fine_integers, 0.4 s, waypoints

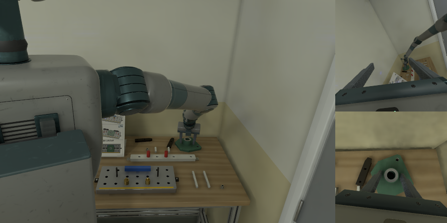R 576 -797 33, 36 -24 -90, -56 -83 0, 68. L 596 49 616, 4 -100 -7, -94 -1 -35, 128. Base. Camera -497 -53 805, 80 -44 -41, -46 -89 6
57599,-79710,3305,28151,-8589,6400,6817,59629,4932,61581,11003,-15147,14514,12800,0,0,0

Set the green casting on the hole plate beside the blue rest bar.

57618,-79722,3285,28126,-8592,6414,2817,59675,4918,61554,10992,-15141,14525,12800,6,8,4
